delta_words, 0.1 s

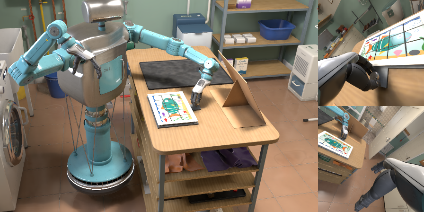R -303 687 1405, 0 100 0, 98 0 -20, 96, tips 15 -12 123, 21 106 124, 4 106 125. L 233 1013 1727, 0 100 -1, 59 1 81, 26, tips 18 -25 125, 24 -66 125, 6 -65 125. Base. Camera 1050, 1 52 86, 100 -2 0

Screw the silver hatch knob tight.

R right 0t500500500i500500500m500500500 L down 1 ccw 8 open 3t499501500i500497500m500497500 B500500500
